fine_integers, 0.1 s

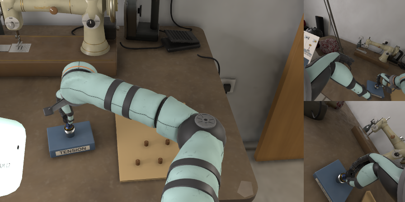R 664 -90 859, 0 0 -100, 93 36 0, 19, tips 13 23 104, 20 55 105, 5 54 105. L 478 81 1089, 48 -67 -57, -77 -64 10, 81, tips 13 10 103, 18 -89 104, 3 -89 105. Base. Camera -40 -180 1511, 75 -14 -65, -15 -99 4
66371,-9020,85925,-17819,-25862,30,1859,1292,2300,10382,2015,5473,10495,525,5365,10521,47828,8136,108922,22248,-9748,10932,8060,1270,1027,10333,1784,-8898,10428,341,-8947,10526,0,0,0

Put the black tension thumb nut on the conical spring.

66411,-8933,85946,-20108,-24122,-95,390,1454,2901,10269,1960,5199,10428,577,5052,10405,47804,8140,108937,22253,-9747,10921,8060,1269,1024,10334,1784,-8896,10429,341,-8945,10527,3,1,2
